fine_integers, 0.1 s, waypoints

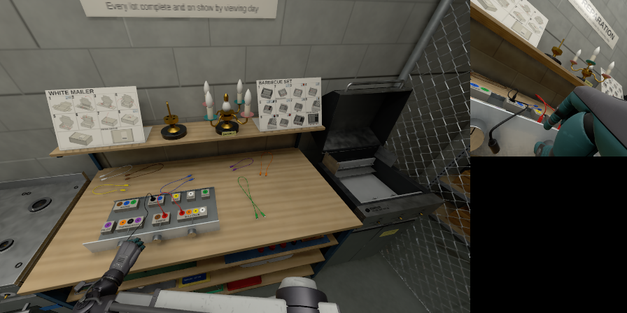R 452 482 97, 63 -9 -77, 69 -38 61, 7, tips 15 29 122, 16 65 123, 6 37 87, -9 32 78, -19 32 70. Base. Camera 37 153 825, 77 -18 -61, -23 -97 0
45199,48166,9657,21841,14037,7135,651,1523,2941,12223,1578,6525,12269,599,3658,8664,-897,3175,7799,-1851,3204,6998,0,0,0

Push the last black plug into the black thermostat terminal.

45728,49116,8335,21893,14004,7222,624,1540,2957,12222,1570,6543,12321,610,3664,8674,-903,3161,7748,-1812,3206,7036,40,-43,-1
